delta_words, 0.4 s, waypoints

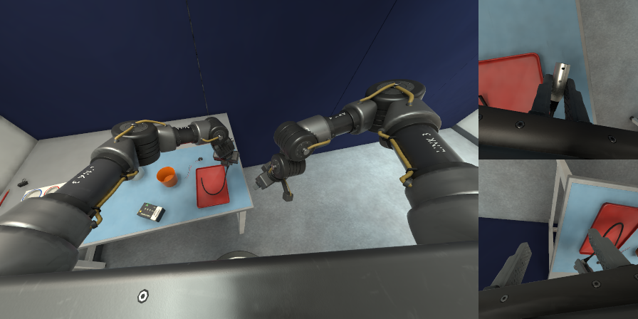R 101 568 308, -17 95 26, -83 1 -56, 82. L -53 665 469, 5 95 30, 98 0 -19, 17. Base. Camera 1588, 0 81 59, 100 0 0

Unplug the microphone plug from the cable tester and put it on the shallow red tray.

R right 0 L left 9 down 58 near 1 ccw 5 close 17 B500500500
